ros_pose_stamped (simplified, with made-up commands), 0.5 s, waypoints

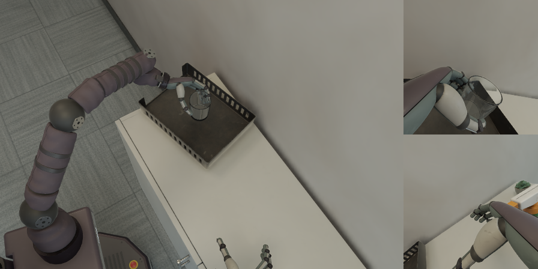R 629 -140 245, 38 77 -50, 87 -48 -7, 114, tips 15 -24 137, 21 109 141, 4 109 141, -13 110 136, -28 111 118. L 692 403 148, 31 -81 -49, -94 -33 -5, 70, tips 15 2 140, 21 -84 141, 4 -84 140, -13 -79 135, -28 -80 121. Camera 434 -241 1260, 18 42 -89, 94 -34 3
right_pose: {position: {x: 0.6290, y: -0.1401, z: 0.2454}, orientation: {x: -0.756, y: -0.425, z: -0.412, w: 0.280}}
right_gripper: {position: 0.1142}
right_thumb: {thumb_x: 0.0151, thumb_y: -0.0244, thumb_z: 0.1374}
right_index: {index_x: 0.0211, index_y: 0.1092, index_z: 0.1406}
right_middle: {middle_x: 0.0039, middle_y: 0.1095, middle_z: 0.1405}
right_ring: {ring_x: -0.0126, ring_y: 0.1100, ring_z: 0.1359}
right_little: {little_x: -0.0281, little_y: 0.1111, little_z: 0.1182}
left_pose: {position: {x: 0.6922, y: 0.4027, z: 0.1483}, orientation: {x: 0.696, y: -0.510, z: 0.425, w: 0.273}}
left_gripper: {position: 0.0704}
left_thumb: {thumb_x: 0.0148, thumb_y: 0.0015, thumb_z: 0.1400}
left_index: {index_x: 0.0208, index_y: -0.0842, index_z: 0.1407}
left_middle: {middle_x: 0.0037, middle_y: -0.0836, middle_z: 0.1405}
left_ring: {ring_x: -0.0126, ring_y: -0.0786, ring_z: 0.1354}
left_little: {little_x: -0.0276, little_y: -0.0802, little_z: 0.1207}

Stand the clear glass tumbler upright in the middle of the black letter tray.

right_pose: {position: {x: 0.6289, y: -0.1399, z: 0.2455}, orientation: {x: -0.756, y: -0.425, z: -0.412, w: 0.280}}
left_pose: {position: {x: 0.6924, y: 0.4431, z: 0.0885}, orientation: {x: 0.695, y: -0.508, z: 0.431, w: 0.269}}
left_gripper: {position: 0.0556}
left_thumb: {thumb_x: 0.0162, thumb_y: -0.0182, thumb_z: 0.1401}
left_index: {index_x: 0.0206, index_y: -0.0718, index_z: 0.1395}
left_middle: {middle_x: 0.0041, middle_y: -0.0763, middle_z: 0.1393}
left_ring: {ring_x: -0.0123, ring_y: -0.0772, ring_z: 0.1358}
left_little: {little_x: -0.0277, little_y: -0.0804, little_z: 0.1207}
